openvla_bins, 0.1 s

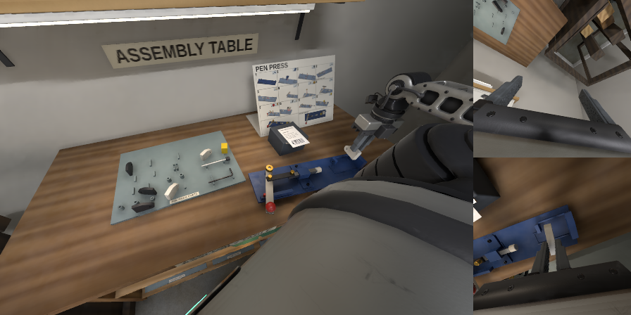R 416 -35 542, -1 67 74, 99 -8 9, 13. L -480 -47 -92, -40 41 82, -65 51 -57, 110. Base. Head -39 48. Camera 1340, 0 -67 -74

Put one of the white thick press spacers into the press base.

132 132 133 128 125 125 0 128 128 128 128 128 128 255 128 128 128 128 128
